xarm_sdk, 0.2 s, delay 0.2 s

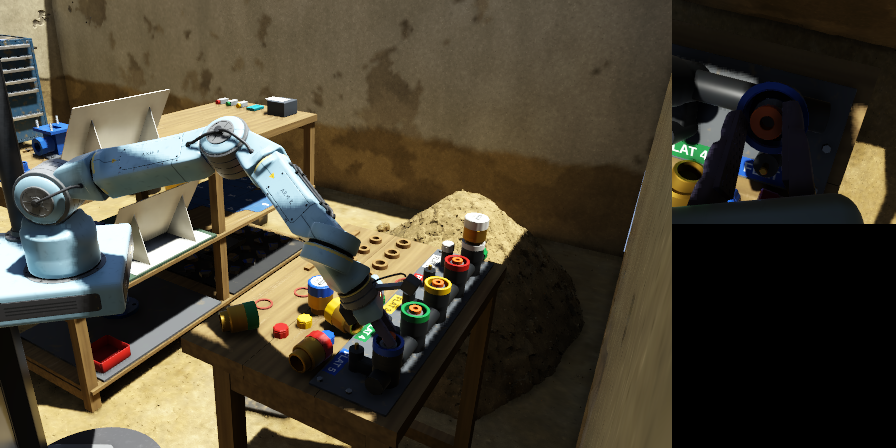R 650 -465 107, 50 -20 -84, -36 -93 1, 28. Base. Camera 342 -1201 674, 25 88 -41, 97 -26 3
arm.set_servo_cartesian([650.0, -464.8, 106.8, 179.5, -33.0, -21.0])
arm.set_gripper_position(335)
base.move(0.0, 0.0, 0.0)

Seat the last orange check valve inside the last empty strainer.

arm.set_servo_cartesian([651.2, -464.0, 121.0, 179.2, -32.8, -20.7])
arm.set_gripper_position(333)
base.move(0.2, -0.1, 0.0)
